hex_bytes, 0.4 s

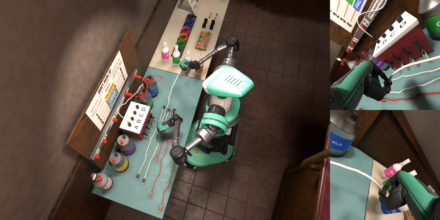R 101 1665 1250, -3 97 24, -78 -18 60, 5, tips 15 31 124, 16 59 125, 7 44 64, -10 41 57, -21 41 52. L -100 1684 655, -17 97 -18, 99 17 0, 6, tips 14 -30 124, 16 -58 125, 6 -44 65, -10 -41 58, -22 -41 52. Base. Camera 1857, -4 89 45, 100 4 0

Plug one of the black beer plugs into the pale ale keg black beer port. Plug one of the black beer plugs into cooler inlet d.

996AAD53E7FAB109F4FFF8008008008008008008008008007FD8107F77FA80F7F981E507588806AFB5FBFFF8008008008008008008017FA7F47F97E17E47FD7F57EB800800800
